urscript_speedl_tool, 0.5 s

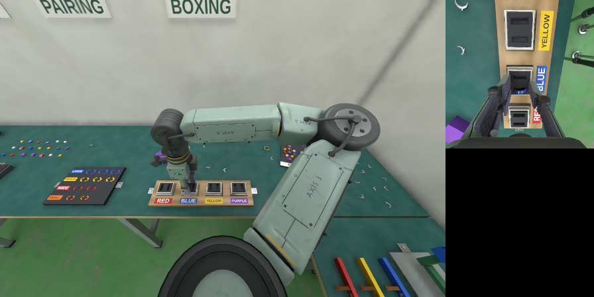R -123 457 280, 0 100 0, 0 0 -100, 32. Base. Head 0 45. Camera 506, 0 71 71, 100 0 0

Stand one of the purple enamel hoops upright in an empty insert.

speedl(in_tool([0.149, -0.052, -0.054, 0.00, 0.04, -0.10]), a=5)
rq_move(186)
set_base([0.000, 0.000, 0.000])
set_head([0.00, 0.00])
